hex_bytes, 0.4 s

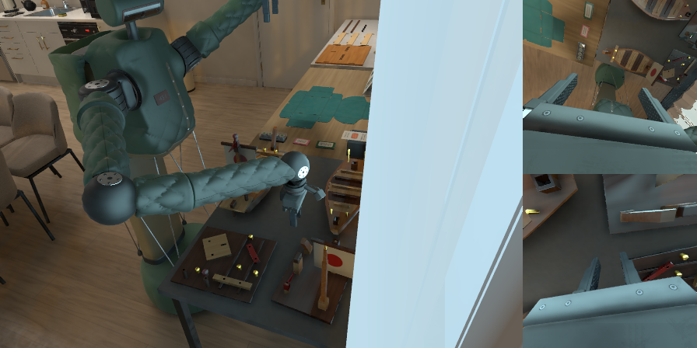R 49 806 859, 0 100 1, -36 0 -93, 36. L 12 284 1345, 0 100 0, -26 0 -96, 110. Camera 907, -5 58 81, 100 8 0

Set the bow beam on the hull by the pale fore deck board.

5B8C458647EB7FF7E1AC87FE8027FE800800800000
